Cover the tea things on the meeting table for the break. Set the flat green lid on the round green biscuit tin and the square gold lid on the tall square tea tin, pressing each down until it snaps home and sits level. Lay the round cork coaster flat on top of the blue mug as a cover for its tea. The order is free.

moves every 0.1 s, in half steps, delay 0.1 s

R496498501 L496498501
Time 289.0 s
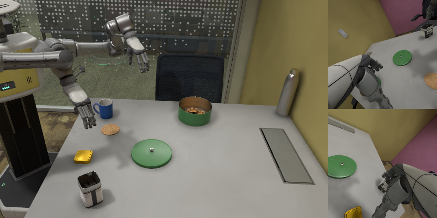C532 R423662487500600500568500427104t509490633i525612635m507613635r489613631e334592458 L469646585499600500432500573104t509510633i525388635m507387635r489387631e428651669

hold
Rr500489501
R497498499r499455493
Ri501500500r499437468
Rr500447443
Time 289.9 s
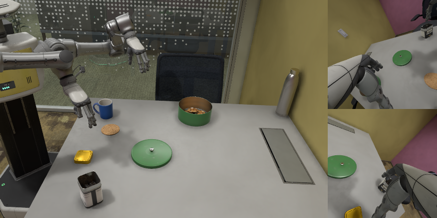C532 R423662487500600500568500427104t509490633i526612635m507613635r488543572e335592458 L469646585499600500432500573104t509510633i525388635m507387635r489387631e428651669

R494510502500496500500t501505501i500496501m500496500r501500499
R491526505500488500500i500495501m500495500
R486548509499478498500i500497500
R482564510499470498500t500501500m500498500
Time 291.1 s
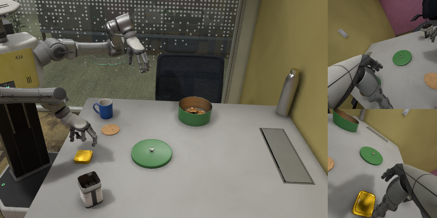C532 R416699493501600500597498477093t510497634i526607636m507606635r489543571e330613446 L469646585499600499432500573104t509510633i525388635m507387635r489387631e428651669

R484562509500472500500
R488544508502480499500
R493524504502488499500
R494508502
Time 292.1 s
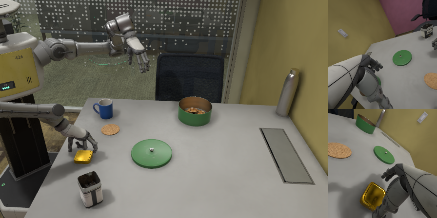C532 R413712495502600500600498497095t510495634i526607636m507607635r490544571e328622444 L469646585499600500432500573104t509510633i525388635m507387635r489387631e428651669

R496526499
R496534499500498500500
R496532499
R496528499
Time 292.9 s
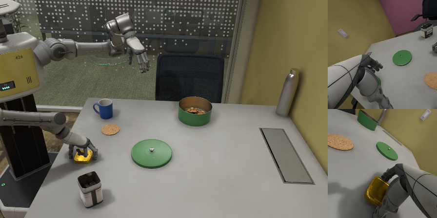C532 R413722494502600500600498497095t510495634i526607636m507607635r490544571e329630444 L469646585499600500432500573104t509510633i525388635m507387635r489387631e428651669

Rt500502500i500499500m500498500
Rt501504500i500496500m500495500
Rt501504500i500496500
Rt501504500i500496500m500495500
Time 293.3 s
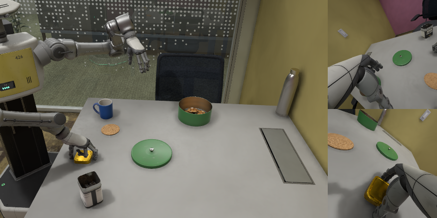C532 R413723494502600500600498497092t510497634i525606636m506605635r490544571e329630444 L469646585499600500432500573104t509510633i525388635m507387635r489387631e428651669

Rt501505500i500496500m500495500
Rt501505500i500496500m500495500
Rt501505500i500496500m500495500
Rt500501500i500496500m501500500
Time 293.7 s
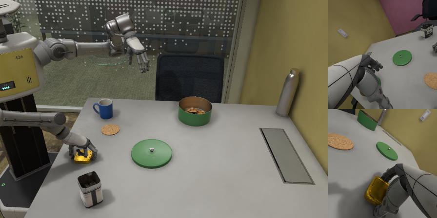C532 R413723494502600500600498497080t511502634i525599636m506598635r490544571e329630444 L469646585499600500432500573104t509510633i525388635m507387635r489387631e428651669

Ri500496500
Rt500503500i500501500m500499500
Rt501512501i500497501m500495500r500500498
Rt501520500i499493500m499491499r500500497
Rt501523499i499490500m500489499r500500497
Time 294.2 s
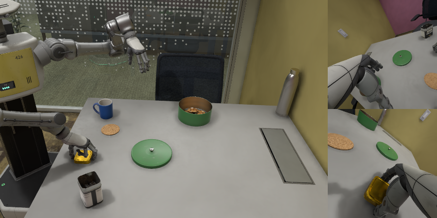C532 R413723494502600500600498497079t511503634i526598636m507598635r490544571e329630444 L469646585499600500432500573104t509510633i525388635m507387635r489387631e428651669

Rt501521499r500500497
Rt501522499i500490500m500488499r500500497
Rt501521499r500500497
Rt501521499r500500497
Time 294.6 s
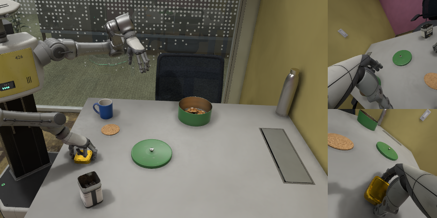C532 R413723494502600500600498497076t511505634i526597636m507597635r490544567e329630444 L469646585499600500432500573104t509510633i525388635m507387635r489387631e428651669

R498494501t501522499r500501497
R498474501t501522499r500501497
R497454497500502500500t501522499
R496438489500506500500t501522499r500501498
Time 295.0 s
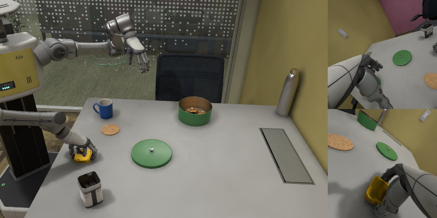C532 R413721494502600500600498497076t511505634i526597635m507597635r490544563e329629444 L469646585499600500432500573104t509510633i525388635m507387635r489387631e428651669

R499428479500510500500t501522499
R501416466500516500500t501522499r499501499
R503410453500522500500t501522499r499501499
R503414440500528500500t501522499
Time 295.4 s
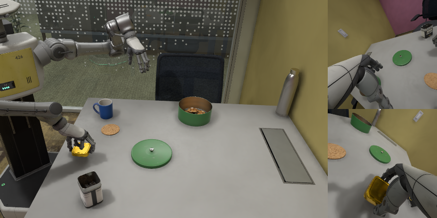C532 R413706490502600500599498490076t511505634i526597635m507597635r489546561e325618442 L469646585499600499432500573104t509510633i525388635m507387635r489387631e428651669

R502422432500532500500t501522499e478450497
R503440427500534500500t501522499e480458498
R504458423500536500500t501522499i499490500
R505476420500538500500t501522499
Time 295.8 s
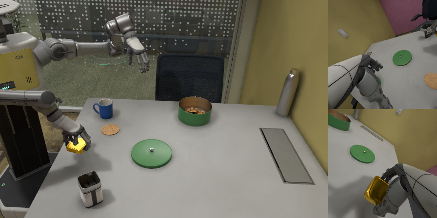C532 R414690476502600500595498468076t511505634i526597635m507597635r489546560e320607441 L469646585499600499432500573104t509510633i525388635m507387635r489387631e428651669

R505488420500538500500t501522499
R506496422498536501500t500522499
R506498422498536501500t500522499m500489499
R504496423498538501500t500522499
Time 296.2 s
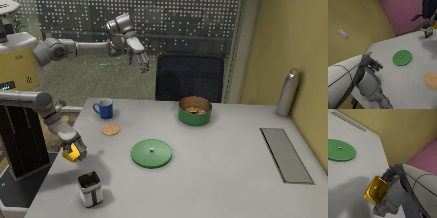C532 R416687459502600500583498444076t511505634i526597635m507597635r489546560e318606441 L469646585499600500432500573104t509510633i525388635m507387635r489387631e428651669

R504496423500538500500t500522499
R504498425499536498500t500522499
R502498432497532499500t500522499
R502498449497524499500t500522499
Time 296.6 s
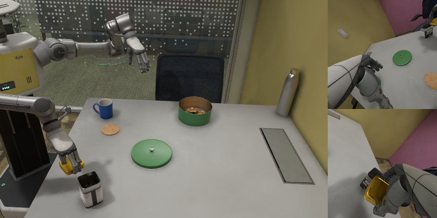C532 R417687443501600500565499424076t511505634i526597635m508597635r489546560e320608441 L469646585499600499432500573104t509510633i525388635m507387635r489387631e428651669

R499496466498516501500t500522499
R499498484500508500500t500522499
Rt500522499
Rt500522499
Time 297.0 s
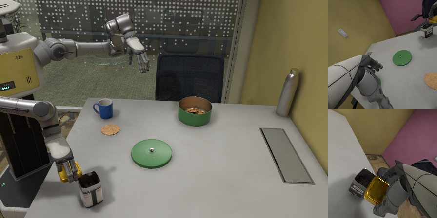C532 R418687435501600499554499416076t511505634i526597635m508597635r489546560e321609442 L469646585499600499432500573104t509510633i525388635m507387635r489387631e428651669

Rt500522499
Rt500521499
Rt500521499
R497498499t500522499
Rt500522499
R500498500t500522499
R517498501t500521499
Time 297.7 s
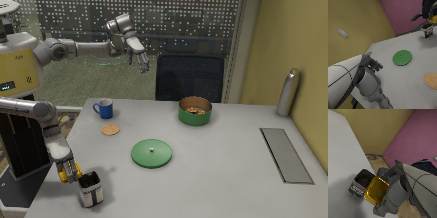C532 R418687434501600499554498416076t511505634i526597635m508597635r489546560e321609442 L469646585499600500432500573104t509510633i525388635m507387635r489387631e428651669

R536500501t500521499
R554502499498498501500t500522499
R563504498t500522499
R556508498t500521499
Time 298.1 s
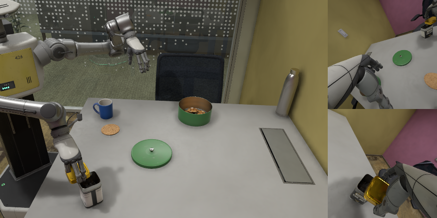C532 R427687434501600499555498416076t511505634i526597635m508597635r489546560e327611445 L469646585499600500432500573104t509510633i525388635m507387635r489387631e428651669

R540514499t500521499
R519520500t500521499 L496496499
R504520501t500522499
R498512501t500521499
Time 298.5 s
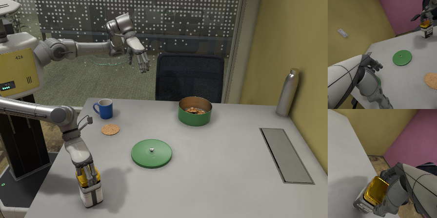C532 R435691434500600498555498417076t511505634i526597635m508597635r489546560e335616450 L469646585499600500432500573104t509510633i525388635m507387635r489387631e428651669

R496504499t500521499
Rt500521499
Rt500521499
Rt500521499
R498498501t500521499
Rt500521499
Rt500521499
Rt501521499
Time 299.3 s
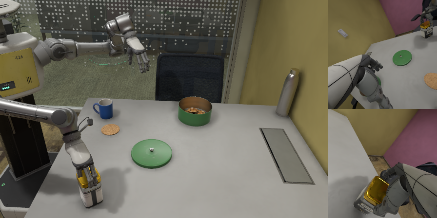C532 R435693434501600498555498417076t511505634i526597635m508597635r489546560e336618450 L469646585499600500432500573104t509510633i525388635m507387635r489387631e428651669

Rt501521499
R494496500t501521499
Rt501521499
Rt501521499
R496498501t501521499
Rt501521499
Rt501521499
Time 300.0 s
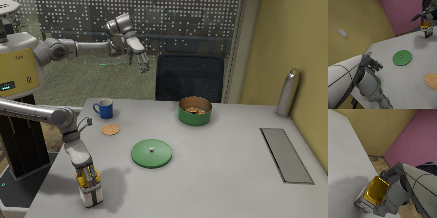C532 R434692434501600498555498417076t511505634i526597635m508597635r489546560e335617450 L469646585499600500432500573104t509510633i525388635m507387635r489387631e428651669

R498500501500498500500t501521499
R498504501502496499500t501521499
R499510503t501521499
R498512501t501521499
R498512501t501521499
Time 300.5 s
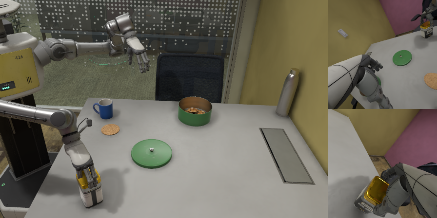C532 R435694434501600499557499418076t511505634i526597635m508597635r489546560e335618450 L469646585499600500432500573104t509510633i525388635m507387635r489387631e428651669

R498512501t501521499
R498512501t501521499
R497512499t501521499
R496510499t501521499
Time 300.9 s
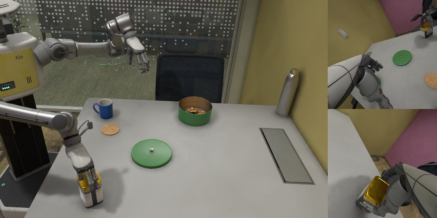C532 R435697434501600499556499417076t511505634i526597635m508597635r489546560e336620450 L469646585499600500432500573104t509510633i525388635m507387635r489387631e428651669

Rt501521499
Rt501522499
Rt501521499
Rt501521499
Rt501521499
Rt501520499
Rt500510500i499495500m500495500
Rt500500501i500501500m500500501
Rt500499500m500501500
Ri500501500
Ri500501500m500501500
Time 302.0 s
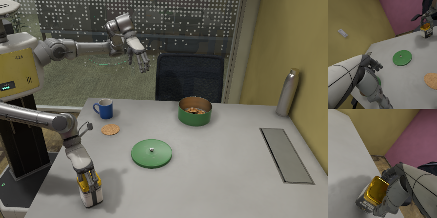C532 R435698434501600499556498417080t511502634i526599635m508599635r489546560e336621450 L469646585499600500432500573104t509510633i525388635m507387635r489387631e428651669

Rt500499500i500502500m500502500
Rt499495500i500505500m500505500r500499501
Rt499493500i500506500m500507500r500498505
Rt499495500m499505500r500499506
Rt500499500r501499506
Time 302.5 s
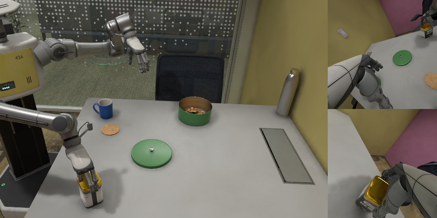C532 R435698434501600499556498417090t510498634i526604635m508604635r489545562e336621450 L469646585499600500432500573104t509510633i525388635m507387635r489387631e428651669

Rr501499506
hold
R498488501r500500503
R498470501i500499500
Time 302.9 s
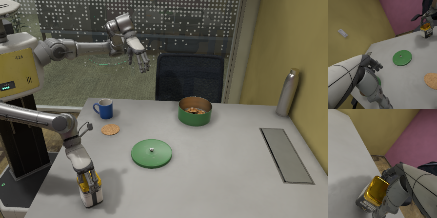C532 R435698434501600499556498417093t510497634i526606635m507606635r490544570e336621450 L469646585499600500432500573104t509510633i525388635m507387635r489387631e428651669

R496460501t501504500i500495500m500496500r500500501
R496460499t501507500i500492500m500493500
R498472501t502510500i500490500m500490500
R498486501t502510500i500490500m500490500
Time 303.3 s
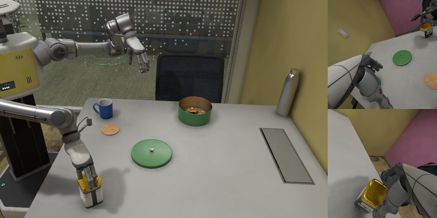C532 R435692434501600499556498417084t510501634i526601635m507602635r489544571e335617450 L469646585499600499432500573104t509510633i525388635m507387635r489387631e428651669

Rt502511500i500490500m500489500
Rt502511500i500489500m500489500
Rt502511500i500494500m500489500
Rt500503500i500495500m500495500
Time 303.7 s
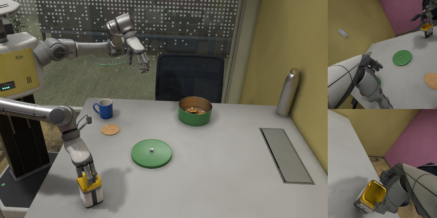C532 R435690434501600499556498417058t513514634i526587635m507588635r490544571e335617450 L469646585499600500432500573104t509510633i525388635m507387635r489387631e428651669

Rt500502500i500496500m500496500
Rt500499500i500499500m500499500
Rt500506500i499498500m500496499r500500499
Rt500501500i500499500m500499500r499500500
